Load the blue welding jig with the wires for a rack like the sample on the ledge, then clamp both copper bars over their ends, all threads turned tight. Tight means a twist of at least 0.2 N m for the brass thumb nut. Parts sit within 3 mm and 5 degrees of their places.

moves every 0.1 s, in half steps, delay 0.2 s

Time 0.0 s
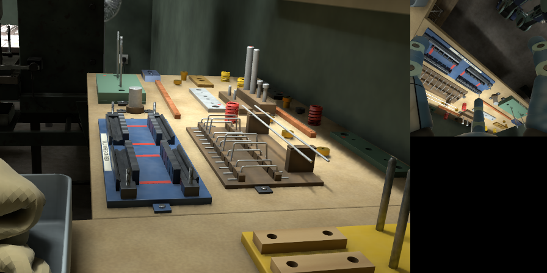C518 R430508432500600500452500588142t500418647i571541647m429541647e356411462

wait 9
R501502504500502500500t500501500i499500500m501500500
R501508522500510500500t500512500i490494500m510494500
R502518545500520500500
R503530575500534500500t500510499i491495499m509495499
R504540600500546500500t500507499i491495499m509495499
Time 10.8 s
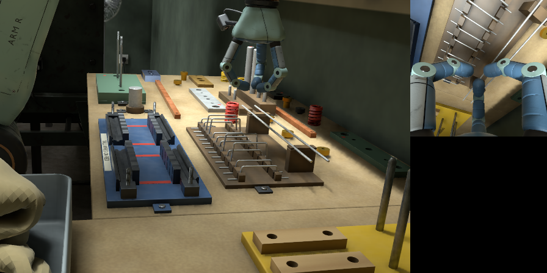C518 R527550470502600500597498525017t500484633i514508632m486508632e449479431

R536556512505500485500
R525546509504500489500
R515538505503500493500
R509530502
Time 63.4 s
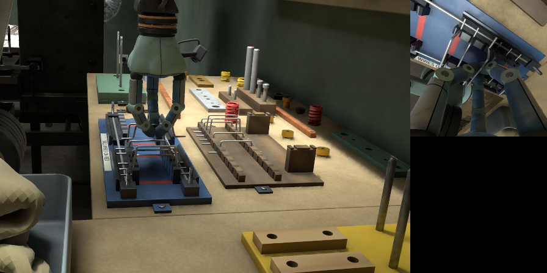C518 R483561439501600500525500403000t500493646i505503647m494503647e401476417

hold
hold
R502510502
R502520502500498500500
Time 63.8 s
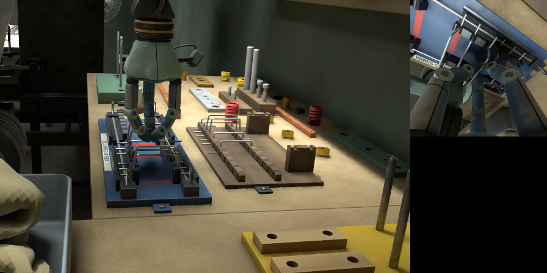C518 R482561438501600500525500403000t500493646i505503647m494503647e401476417

R500522500
R500520500
hold
R500504500
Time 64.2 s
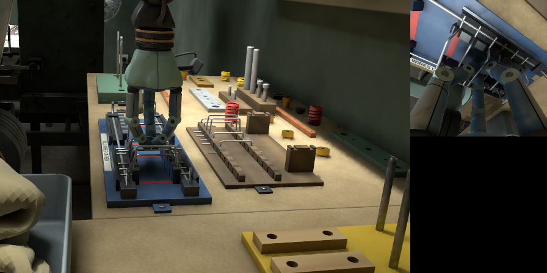C518 R483566439500600500526500403000t500493646i505503647m494503647e402476417

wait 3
Rt500505496i492495494m508496494
Rt500497499i501501498m499501498
Rt500492500i508505500m493505500
Rt500492501i508505500m493505501
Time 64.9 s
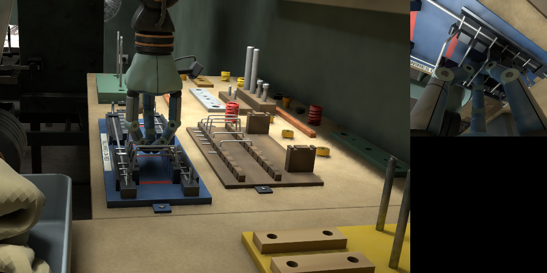C518 R483566439501600500526500403000t500492646i506503647m493503646e403476417

hold
hold
hold
R500496500
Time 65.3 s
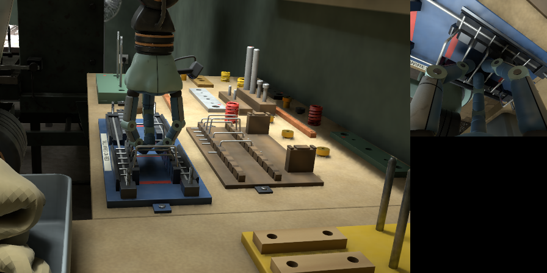C518 R483566439501600500526500403015t500484647i513508646m487508647e403476417

R500482500
R505468505
R532466524
R561474542
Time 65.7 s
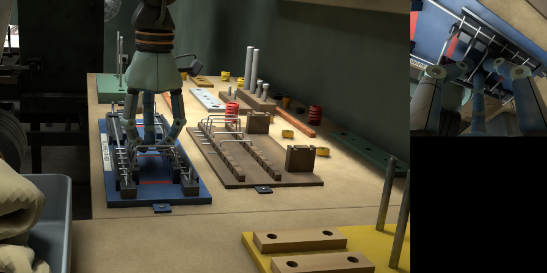C518 R483564439501600500526500403016t500484647i514508646m486508647e402476417

R578486554
R581494560
R584500561
R583504559502502498500
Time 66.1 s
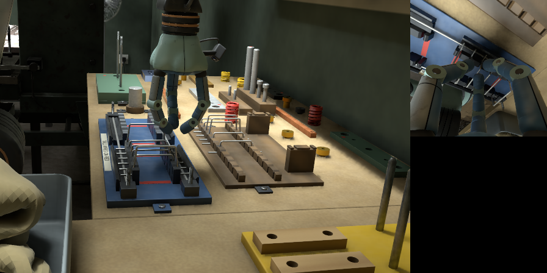C518 R496559448500600500526500403016t500484647i514508646m486508647e420474419

R581514560
R574526555
R551540536
R526550517
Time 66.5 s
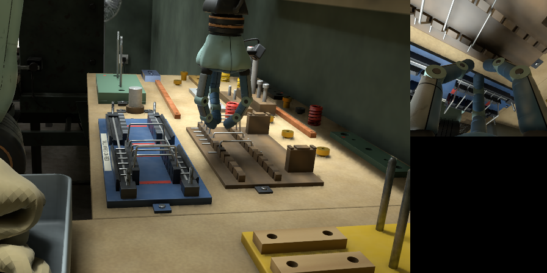C518 R514561461500600500525500403016t500484647i514508646m486508647e440476427

R507542505
R500528502500502500500
R500514500
hold
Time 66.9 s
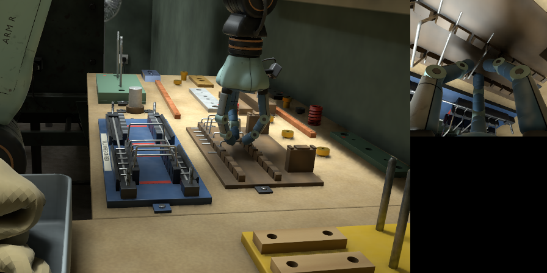C518 R519570465501600500525500403016t500484647i514508646m486508647e446478429

hold
hold
Rt500505500i496498500m505497500
hold
Rt500506500i496498500m505497500
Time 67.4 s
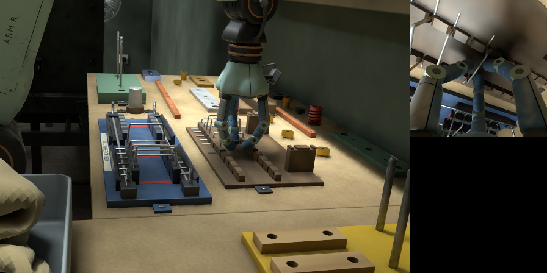C518 R520571465500600500524500403016t500484647i514508646m486508647e446478429

Rt500506500i496497500m505497500
Rt500505500i496498500m505497500
Rt500500499i496497500m505497499
Ri495497500
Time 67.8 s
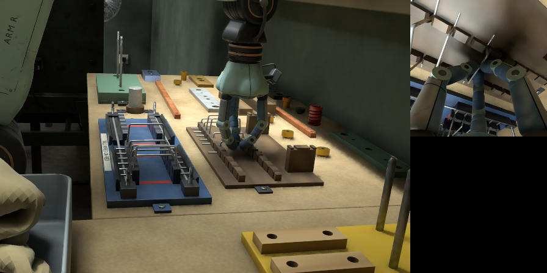C518 R519571465501600500524500403003t500491647i509505647m492505647e446478429

Rt500504498i498498498m504497497
Rt500509497i493497495m508495495
Rt500512495i489494492m513493492
R500488500t500511494i488494492m514493491
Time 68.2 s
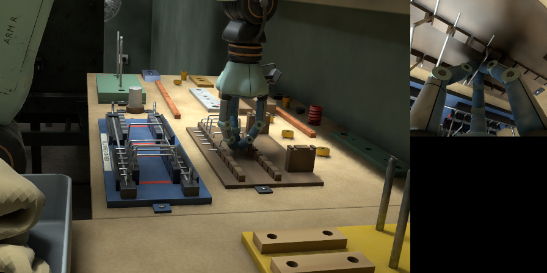C518 R519571465500600500524500403000t500491647i507503647m494503647e446478429

R500470500t500510495
R482452502
R454440506
R425446511
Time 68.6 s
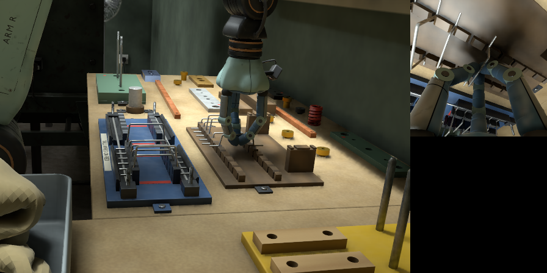C518 R519566465501600500524500403000t500494646i506504646m495503647e443477428

R405468513
R396488513
R391498515
R391504516
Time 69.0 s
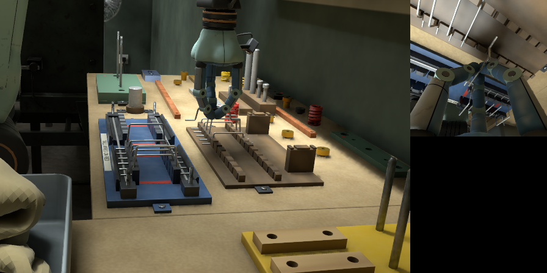C518 R502557467501600500524500403000t500494646i506504646m495504647e430475418

R397508515
R416514511
R448522508
R475522506
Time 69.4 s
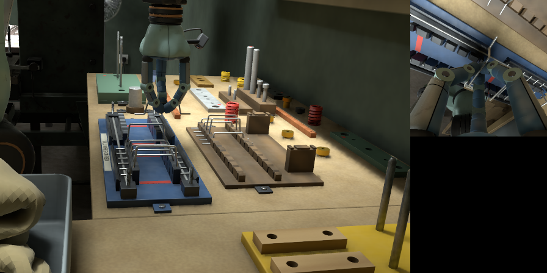C518 R479558471502600500524499403000t500494646i506504646m495504647e424476405

hold
R498502500
hold
hold
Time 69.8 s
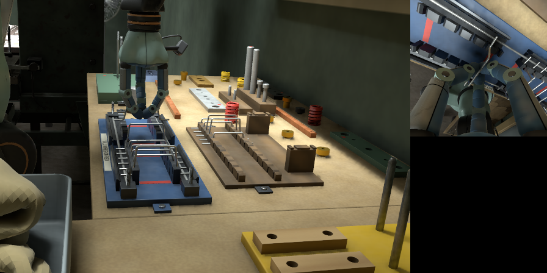C518 R474561471501600500524500403000t500494646i506504646m495504647e424476404

R500510500
R498520502
R498522502
R500518500
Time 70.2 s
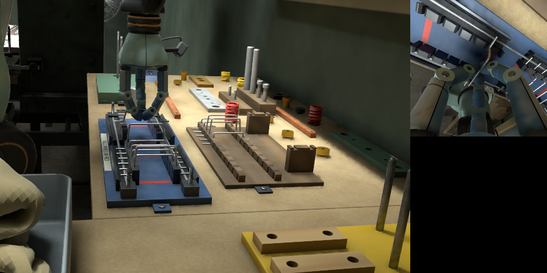C518 R474563472500600500524500403000t500494646i506504646m495504647e424476404

R500510500
R500504500
hold
hold
